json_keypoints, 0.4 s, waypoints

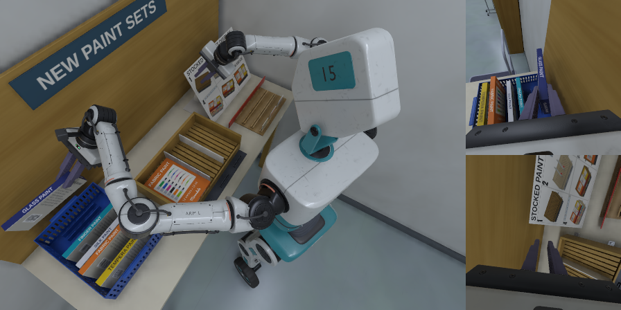R 618 40 326, 53 22 -82, -76 -31 -57, 22. L 494 635 313, 3 72 -69, 96 17 22, 22. Base. Camera -72 469 1057, 38 -36 -85, -62 -78 5
{"right": {"points": [554.3, 13.8, 424.3, 633.7, 46.0, 337.7, 601.7, 33.2, 313.8]}, "left": {"points": [489.7, 547.7, 395.4, 513.5, 638.1, 317.4, 473.6, 631.0, 308.1]}, "base": [0.0, 0.0, 0.000]}

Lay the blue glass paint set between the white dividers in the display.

{"right": {"points": [550.6, 13.7, 426.1, 630.4, 45.9, 339.9, 598.6, 33.0, 315.8]}, "left": {"points": [486.3, 546.8, 397.4, 508.7, 637.4, 319.7, 472.3, 631.1, 311.1]}, "base": [-83.6, 0.0, -0.002]}
